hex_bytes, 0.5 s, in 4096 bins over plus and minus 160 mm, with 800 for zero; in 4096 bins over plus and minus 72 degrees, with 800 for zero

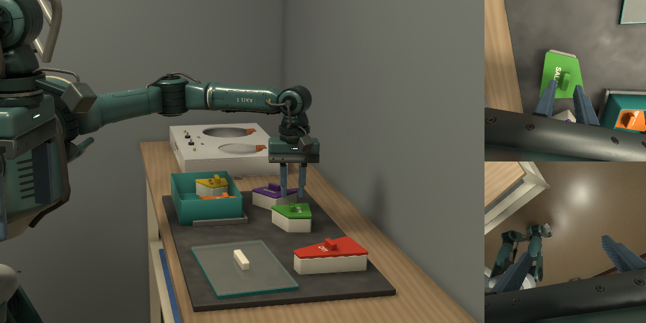R -243 268 771, 0 100 0, -15 0 -99, 110. L 116 505 1582, 0 100 0, -100 0 -1, 27. Base. Camera 603, 0 26 96, 100 0 0

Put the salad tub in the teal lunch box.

800800800800800800000802803947800800800C03800800800
